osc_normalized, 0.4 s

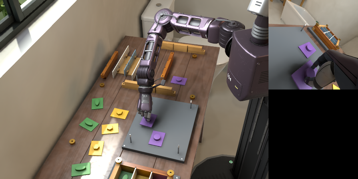R 435 -119 51, 1 0 -100, 29 96 1, 14, tips 14 21 104, 12 57 106, 6 38 53, -9 35 47, -18 35 43. Base. Camera 615 807 1076, -10 -74 -67, -98 20 -7

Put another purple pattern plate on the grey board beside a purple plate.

[-0.005, 0.001, -0.022, -0.001, 0.001, 0.005, 1.00, -0.006, 0.002, 0.000, 0.000, 0.000, 0.000, 0.000, 0.000, 0.000, 0.001, 0.008, -0.001, 0.000, 0.000, 0.000, 0.000, 0.000, 0.000]
